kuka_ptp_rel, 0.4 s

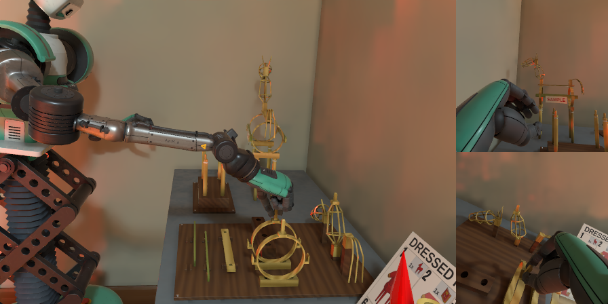R joints 70 54 -72 64 81 -32 15, 679 -365 152, 17 24 -96, 99 -7 15, 0, tips 15 36 125, 16 55 126, 6 43 74, -10 40 66, -22 39 60. L joints -51 1 23 131 149 -36 -94, 314 271 196, 79 -50 -35, -57 -38 -73, 13, tips 15 -33 124, 21 -61 125, 4 -61 125, -12 -62 122, -28 -63 109. Torso joints 252. Base. Camera 479 -1209 524, 9 96 -26, 100 -9 4

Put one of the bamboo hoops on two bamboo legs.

R: PTP_REL {A1 0.81, A2 0.85, A3 0.28, A4 1.38, A5 -0.59, A6 -1.25, A7 0.99}
R: GRIP(0.1)
R: SET_thumb({thumb_x 1.2, thumb_y 9.1, thumb_z -3.7})
R: SET_index({index_x 1.5, index_y -9.8, index_z -4.5})
R: SET_middle({middle_x 0.1, middle_y -0.8, middle_z -4.8})
R: SET_ring({ring_x 0.1, ring_y -0.1, ring_z -4.7})
R: SET_little({little_x 0.7, little_y 0.0, little_z -4.2})
L: GRIP(13.4)
